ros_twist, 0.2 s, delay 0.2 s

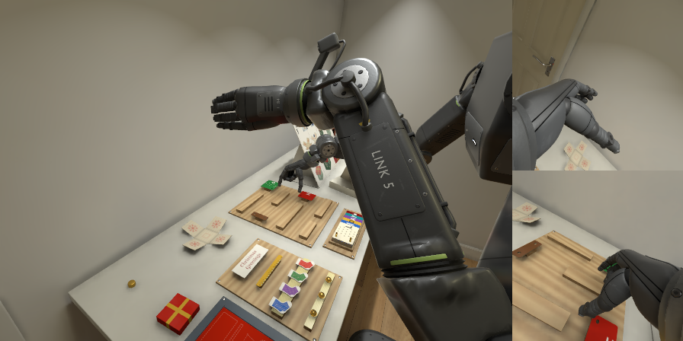R 554 -119 864, 0 32 -95, 100 1 0, 48, tips 12 -2 104, 12 81 105, 5 37 62, -8 34 55, -18 33 50. L 492 260 1223, 74 -61 -27, -64 -77 -1, 81, tips 13 10 103, 18 -89 104, 3 -89 105, -11 -90 102, -24 -88 86. Base. Camera 233 619 1296, 49 -76 -42, -84 -55 2

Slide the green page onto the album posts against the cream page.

right_twist: {linear: {x: 0.173, y: -0.071, z: -0.026}, angular: {x: -0.09, y: -0.01, z: 0.02}}
right_gripper: {position: 0.049}
right_thumb: {thumb_x: 0.000, thumb_y: 0.000, thumb_z: 0.000}
right_index: {index_x: 0.000, index_y: 0.000, index_z: 0.000}
right_middle: {middle_x: 0.000, middle_y: 0.000, middle_z: 0.000}
right_ring: {ring_x: 0.000, ring_y: 0.000, ring_z: 0.000}
right_little: {little_x: 0.000, little_y: 0.000, little_z: 0.000}
left_twist: {linear: {x: 0.000, y: 0.000, z: 0.000}, angular: {x: 0.00, y: 0.00, z: 0.00}}
left_gripper: {position: 0.081}
left_thumb: {thumb_x: 0.000, thumb_y: 0.000, thumb_z: 0.000}
left_index: {index_x: 0.000, index_y: 0.000, index_z: 0.000}
left_middle: {middle_x: 0.000, middle_y: 0.000, middle_z: 0.000}
left_ring: {ring_x: 0.000, ring_y: 0.000, ring_z: 0.000}
left_little: {little_x: 0.000, little_y: 0.000, little_z: 0.000}
cmd_vel: {linear: {x: 0.000, y: 0.000}, angular: {z: 0.00}}
